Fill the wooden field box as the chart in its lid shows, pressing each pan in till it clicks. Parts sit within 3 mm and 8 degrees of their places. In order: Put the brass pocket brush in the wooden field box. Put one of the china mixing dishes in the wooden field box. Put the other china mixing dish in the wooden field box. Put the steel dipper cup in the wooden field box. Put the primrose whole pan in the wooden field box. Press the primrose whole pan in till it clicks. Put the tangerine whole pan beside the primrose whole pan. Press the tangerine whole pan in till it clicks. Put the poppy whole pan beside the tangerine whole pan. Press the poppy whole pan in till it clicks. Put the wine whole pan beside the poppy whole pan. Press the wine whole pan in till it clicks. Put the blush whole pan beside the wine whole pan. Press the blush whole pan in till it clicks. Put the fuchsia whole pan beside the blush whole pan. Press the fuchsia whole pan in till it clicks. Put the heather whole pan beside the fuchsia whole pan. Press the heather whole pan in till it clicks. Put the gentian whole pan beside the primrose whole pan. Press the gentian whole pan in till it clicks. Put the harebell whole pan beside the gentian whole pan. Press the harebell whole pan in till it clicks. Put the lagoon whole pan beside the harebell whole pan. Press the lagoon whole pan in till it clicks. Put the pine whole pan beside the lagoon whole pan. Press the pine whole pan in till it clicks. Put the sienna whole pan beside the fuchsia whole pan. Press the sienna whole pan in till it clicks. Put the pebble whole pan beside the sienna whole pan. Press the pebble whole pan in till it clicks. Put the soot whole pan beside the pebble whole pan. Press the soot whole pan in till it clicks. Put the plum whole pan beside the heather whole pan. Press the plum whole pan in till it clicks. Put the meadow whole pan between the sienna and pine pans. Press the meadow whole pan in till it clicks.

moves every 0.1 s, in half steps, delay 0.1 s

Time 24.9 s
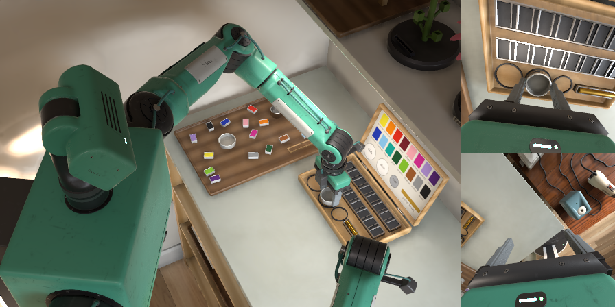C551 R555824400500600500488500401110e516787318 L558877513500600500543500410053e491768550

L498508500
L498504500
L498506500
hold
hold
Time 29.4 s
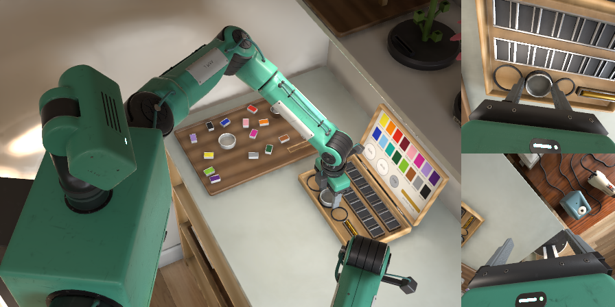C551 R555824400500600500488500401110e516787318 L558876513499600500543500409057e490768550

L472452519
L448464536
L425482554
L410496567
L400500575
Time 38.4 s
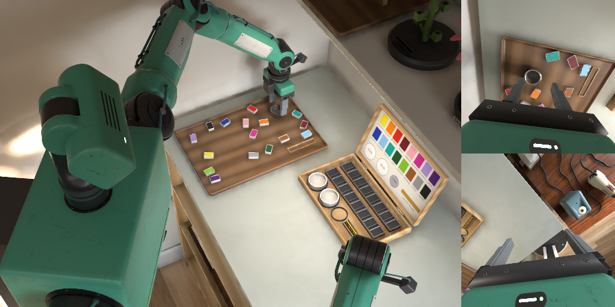C551 R555824400500600500488500401110e516787317 L524868597500600500544500410057e464750563

L496508501502502500500
hold
hold
hold
L498508500500500500493
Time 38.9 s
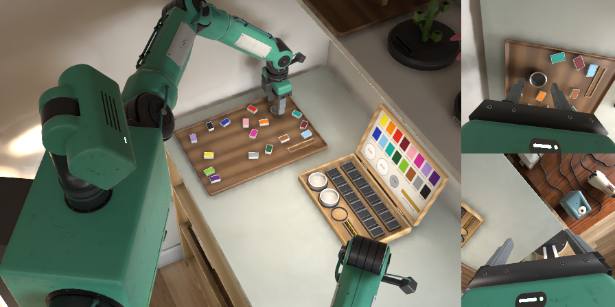C551 R555824400500600500488500401110e516787317 L524869598500600500542500409057e465751563

L500520500
L500528500
L498524500
L498514498
hold
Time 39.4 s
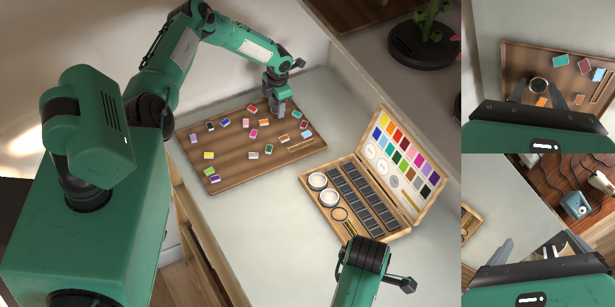C551 R555824400500600500488500401110e516787317 L524876599500600500542500409050e468756561

hold
L496496499500500500482
hold
L498498498
hold
L498496498
L498484498500500500490
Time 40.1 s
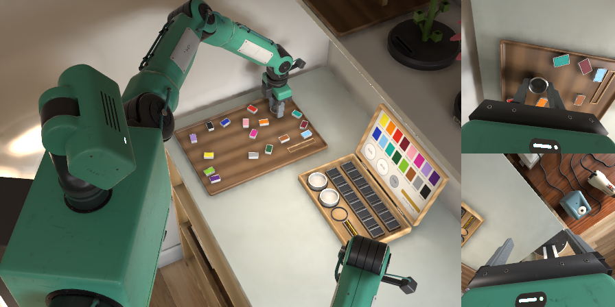C551 R555824400500600500488500401110e516787317 L524876599500600500542500409039e468756561

L499468496
L506454479500504498500
L515454456500510498500
L526468426500516500500
L535486403500522500500
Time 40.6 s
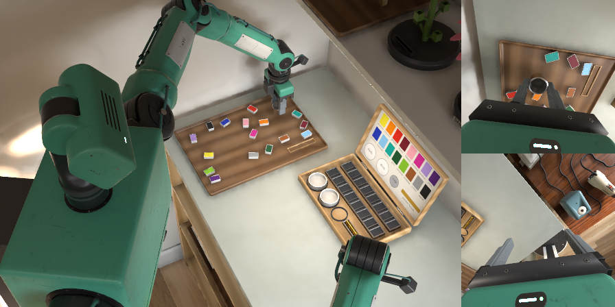C551 R555824400500600500488500401110e516787317 L527867592500600500538500407039e464749563

L542496388500526500500
L547496381500526500500
L546496377500528500500e532520492
L545496374500528500500e537520489
L544496376500528500500e544524487
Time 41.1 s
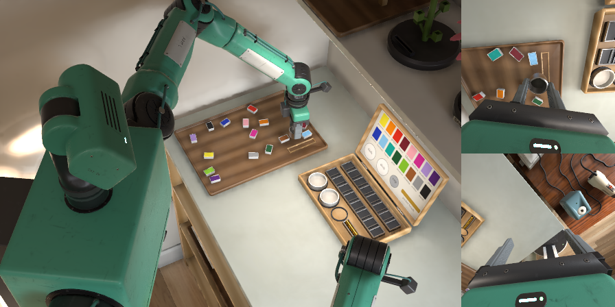C551 R555824400500600500488500401110e516787317 L539867561500600501514501401039e469752561

L544498376498528500500
L546496379498528500500
L546496379500528500500
L544496376500526498500
L544496378500526498500
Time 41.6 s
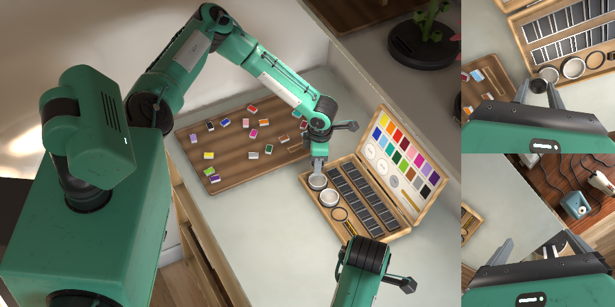C551 R555824400500600500488500401110e516787318 L553867528500600500487500401039e483760556

L542496386500526500500
L537498401500522500500
L526508426500516500500
L517516450500512500500
L505516475
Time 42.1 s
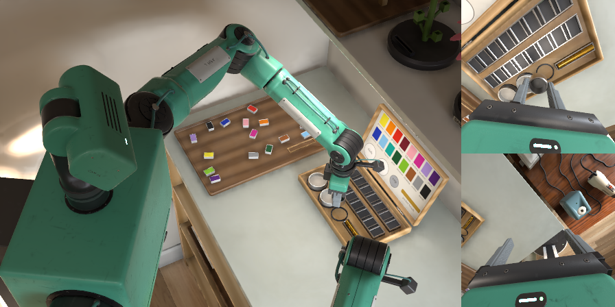C551 R555824400500600500488500401110e516787318 L563868502500600500468500405039e496769547

L500512490
hold
hold
L498498500
hold
hold
